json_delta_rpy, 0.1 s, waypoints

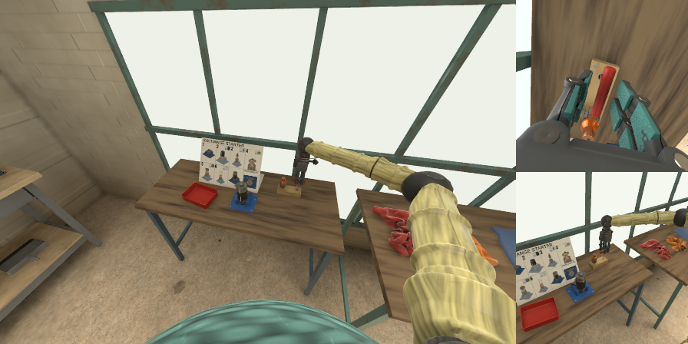R 867 -332 125, -1 0 -100, -94 34 1, 39. Camera 136 -10 822, 76 -8 -64, -10 -99 0

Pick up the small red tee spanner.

{"arm": {"position": {"x": -0.3, "y": 0.6, "z": -14.8}, "rotation": {"roll": -0.1, "pitch": -0.3, "yaw": 0.0}, "grip": 0.32}}
